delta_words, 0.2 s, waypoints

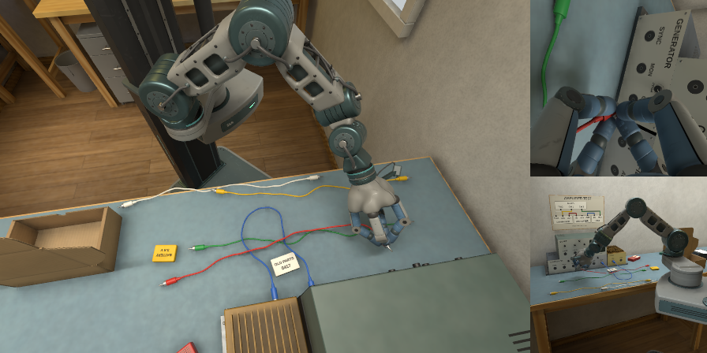R 283 581 183, 40 64 -65, -37 -54 -76, 6, tips 0 -17 155, 9 0 152, 0 8 152, -17 0 156. Base. Camera 664, -1 85 53, 100 1 0

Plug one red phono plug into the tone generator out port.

R right 7 down 4 near 6 cw 9 close 6t500517491i481500487m500482488r528500482 B500500500
